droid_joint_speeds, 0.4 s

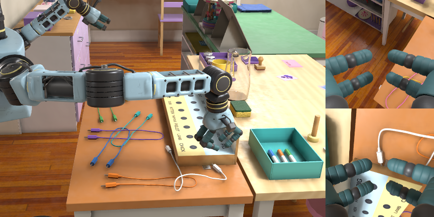R joints 109 57 -117 60 -76 77 7, 570 -487 94, 14 -2 -99, -98 14 -14, 18, tips 19 -17 108, 19 17 108, -19 17 108, -19 -16 108. L joints 39 62 -7 98 51 -80 110, 591 480 238, 75 15 -64, 20 -98 0, 18, tips 19 17 109, 19 -17 109, -19 -17 109, -19 17 109. Torso joints 561. Base. Camera -73 -1308 696, 44 80 -42, 88 -47 2

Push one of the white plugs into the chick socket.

[-0.46, -0.18, 0.05, -0.41, 0.12, -0.30, -0.11, 0.87, 0.000, 0.000, 0.002, 0.000, 0.000, 0.003, 0.000, 0.000, 0.003, 0.000, 0.000, 0.003, -0.01, 0.00, 0.01, 0.00, 0.00, 0.00, 0.00, 0.84, 0.000, 0.000, 0.000, 0.000, 0.000, 0.000, 0.000, 0.000, 0.000, 0.000, 0.000, 0.000, 0.000, 0.000, 0.000, 0.000]
